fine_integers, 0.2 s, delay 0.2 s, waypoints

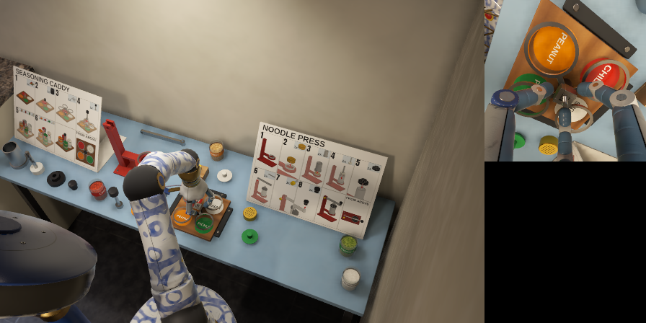R 528 92 816, 1 0 -100, 98 -22 1, 37, tips 0 -26 146, 23 13 146, -23 13 146. Base. Camera -314 -253 2195, 60 13 -79, 14 -99 -5
52847,9155,81629,24505,19578,76,3678,0,-2610,14639,2276,1327,14620,-2329,1311,14641,0,0,0

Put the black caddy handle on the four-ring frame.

52828,10118,85121,24685,19348,103,4783,0,-3210,14639,2776,1627,14620,-2729,1611,14641,0,0,0
